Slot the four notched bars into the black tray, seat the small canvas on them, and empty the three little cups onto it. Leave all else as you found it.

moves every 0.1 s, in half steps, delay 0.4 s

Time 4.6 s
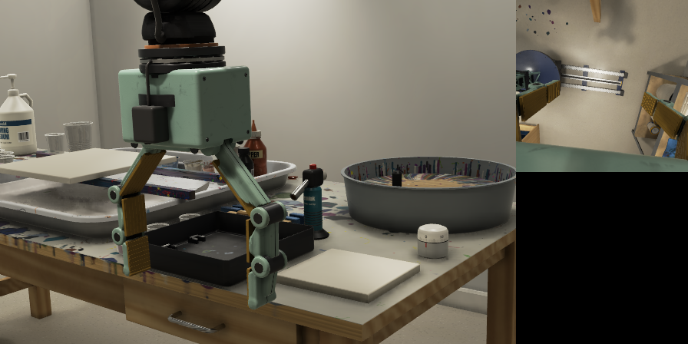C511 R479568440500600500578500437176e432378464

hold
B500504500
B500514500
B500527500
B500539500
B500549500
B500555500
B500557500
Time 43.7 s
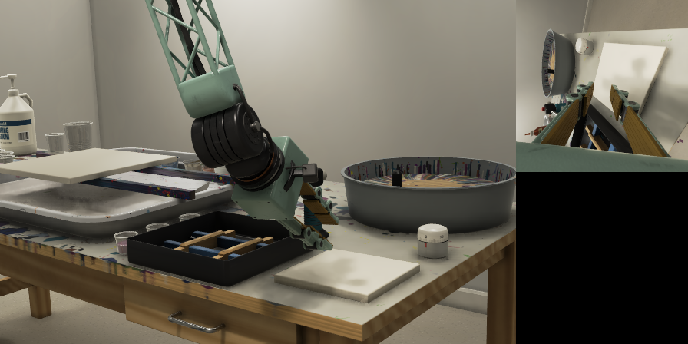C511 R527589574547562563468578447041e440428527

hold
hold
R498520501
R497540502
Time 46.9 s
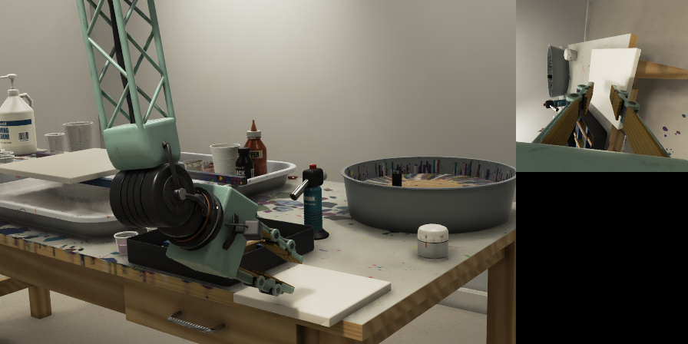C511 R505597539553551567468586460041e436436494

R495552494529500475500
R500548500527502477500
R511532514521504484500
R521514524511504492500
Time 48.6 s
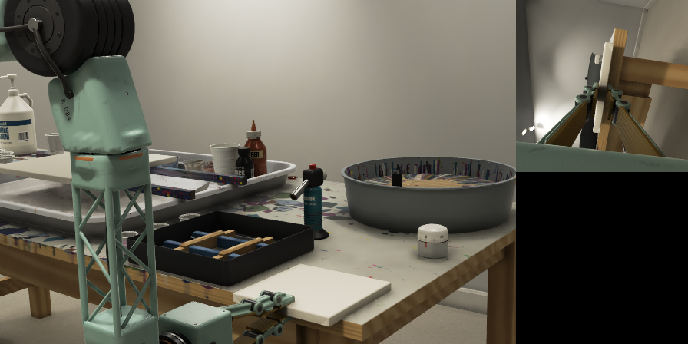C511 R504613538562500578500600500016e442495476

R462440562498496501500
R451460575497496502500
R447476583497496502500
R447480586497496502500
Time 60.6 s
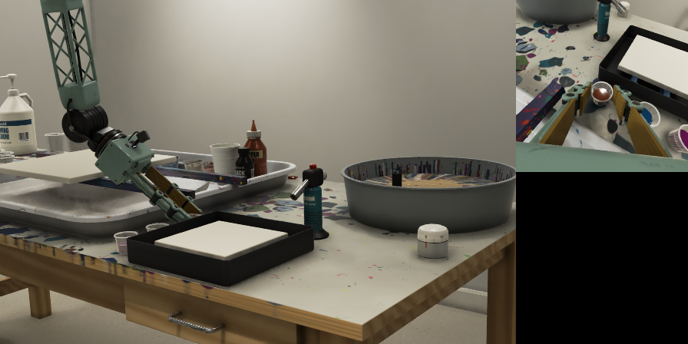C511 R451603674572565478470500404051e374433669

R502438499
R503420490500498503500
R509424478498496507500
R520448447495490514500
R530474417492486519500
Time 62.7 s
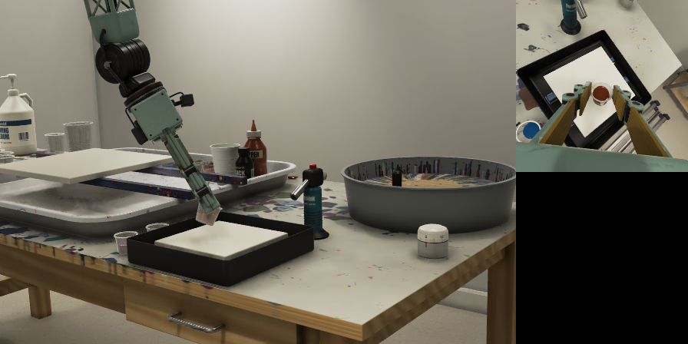C511 R469583619548587490513482402051e401395611

hold
hold
hold
hold
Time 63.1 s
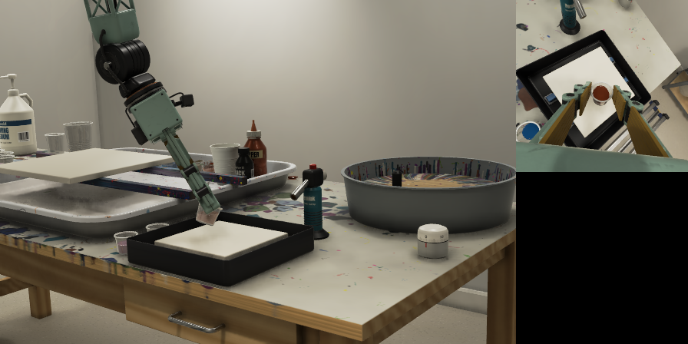C511 R469583619548587489512481402051e401395611

R503500498489480506500
R508500497480460513500
R512500496478454514500
R510502497480456513500
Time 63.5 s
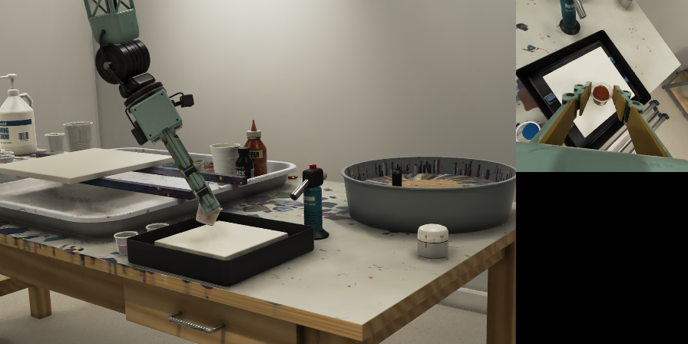C511 R469583619548587489512481403051e401396611

R509502498481456512500
R509500498484456512500
R508498497484458512500
R508500497483458510500
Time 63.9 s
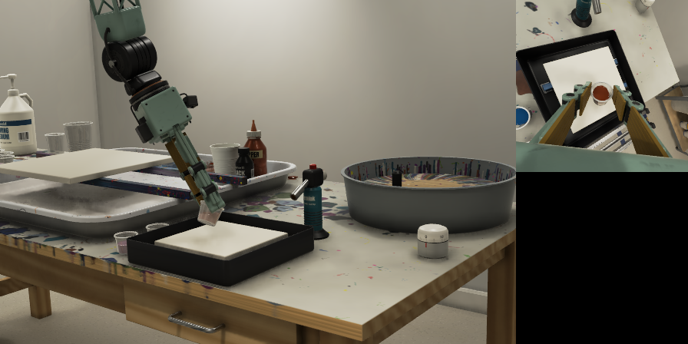C511 R470583619544589489536472411051e402395609

R508502501480452507500
R510504503475442504500
R508504504472438499500
R508504507469438496500
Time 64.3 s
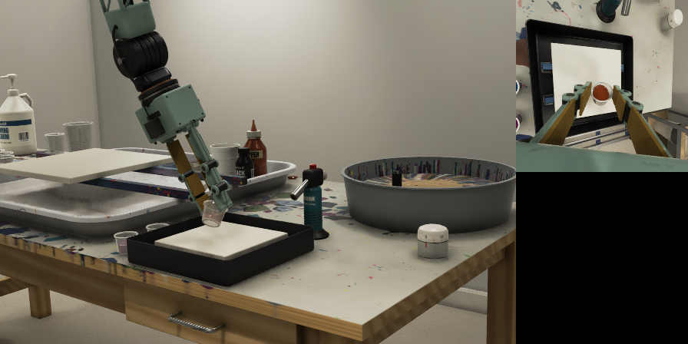C511 R472583618539591491565465432051e404395606

R506506508468440494500
R505508506467442493500
R502508509466446488500
R497508510466452485500
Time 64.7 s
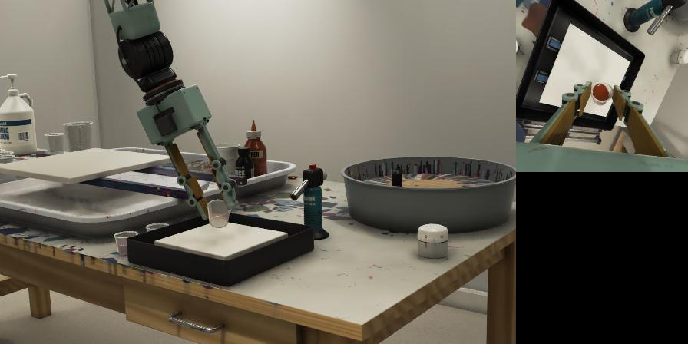C511 R474584618539592491585460465051e405396606

R496510511465458481500
R496512508464460479500
R493506508463464478500
R490502507465470477500
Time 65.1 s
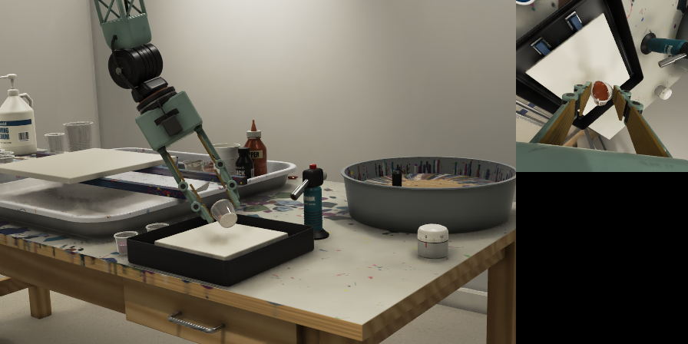C511 R475586620549586489586454522051e404399612

R490500507463474475500
R491500504463478475500
R492500503466482475500
R492500503472488476500
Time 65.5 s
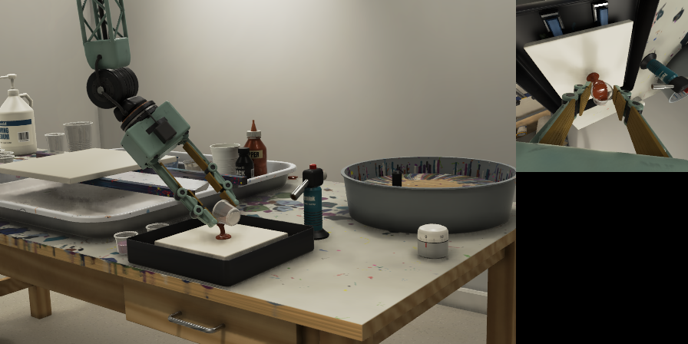C511 R474587622563577486569453556051e404408623

R491500502475492477500
R493500500477494477500
R493500500477494477500
R494500499477494477500
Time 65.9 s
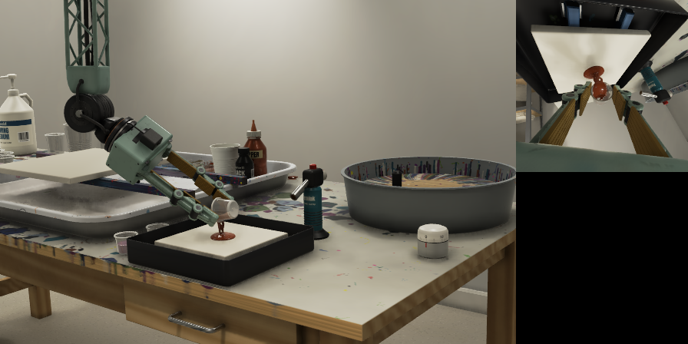C511 R472587623579558483545462581051e403420636

R493500500481496479500
R494500499485498481500
R496500498487500482500
R497500500490500483500
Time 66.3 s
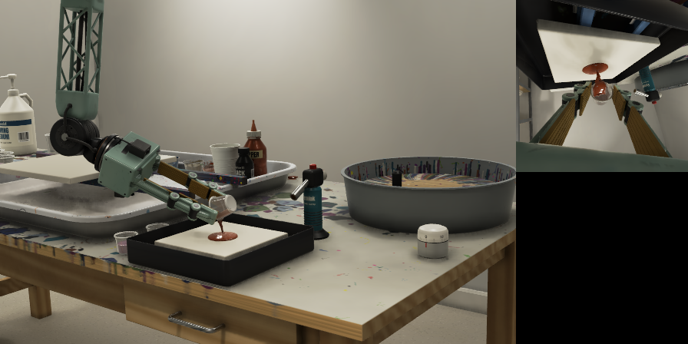C511 R470587624588542480534471589051e402433647

R497500500490500483500
R497500500488500484500
R496502498488500484500
R496500498491500484500
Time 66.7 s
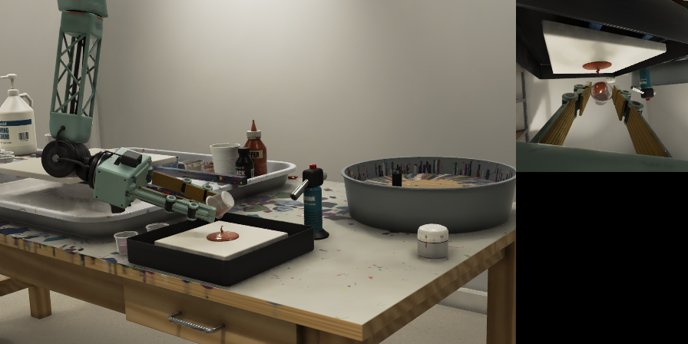C511 R469587624594528479528478593051e401446654

R497500500494500489500
hold
hold
hold
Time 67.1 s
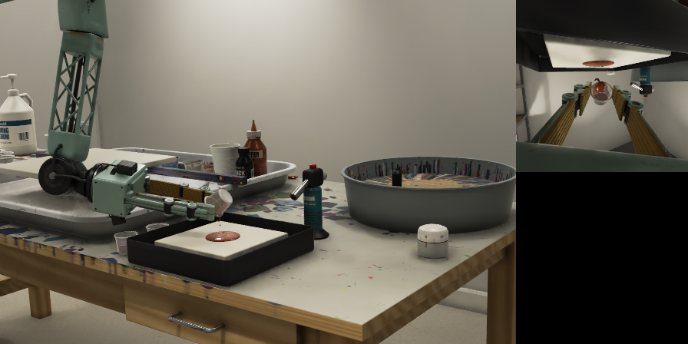C511 R468587624596516477525483595051e401457658

R500500500500498500500
hold
hold
hold
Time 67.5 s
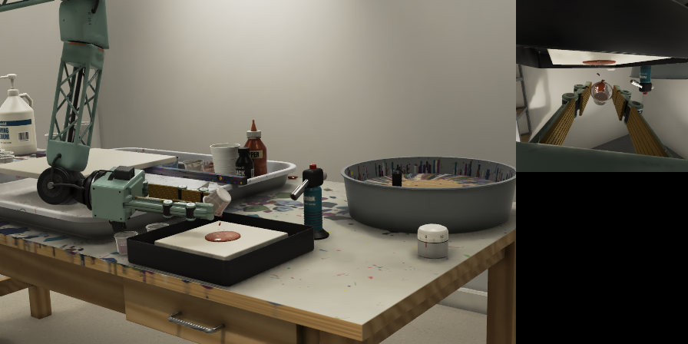C511 R468587624597511477524484596051e401461660

hold
hold
R497498500532506499500
R494498502564512499500
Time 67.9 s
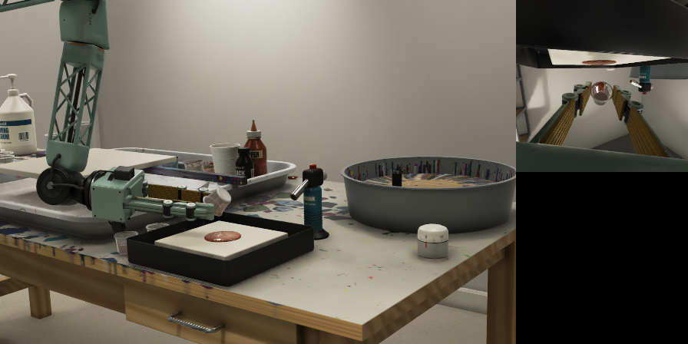C511 R468587624597511478524484596051e401462660

R490494503579514498500
R490496503580518497500
R491496502580520497500
R492494503582522498500
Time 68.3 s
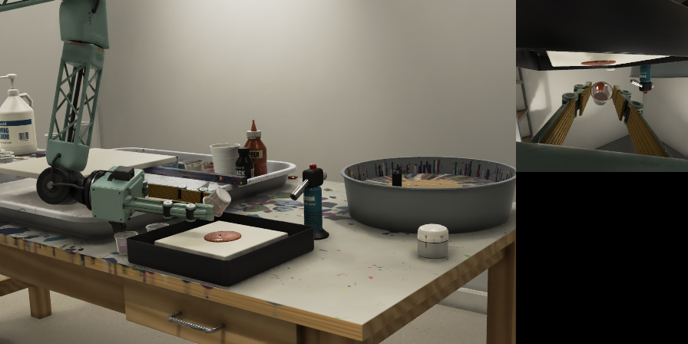C511 R468587624597512477525475594051e401460660

R491496502580526500500
R491496502579528498500
R490496503578530496500
R491494502576532498500
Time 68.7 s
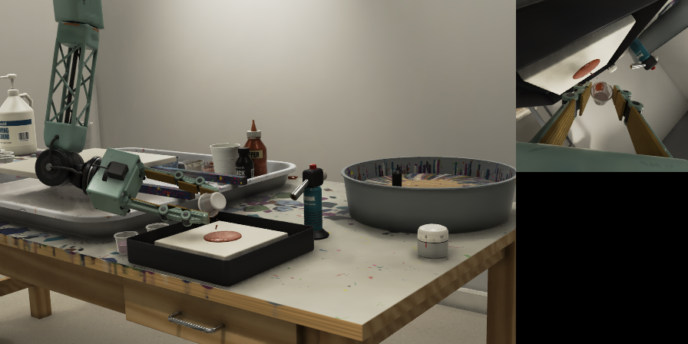C511 R466586625594524477533426559051e398449658

R491494502576534498500
R491496502574536499500
R488496511574538499500
R487496522572540498500
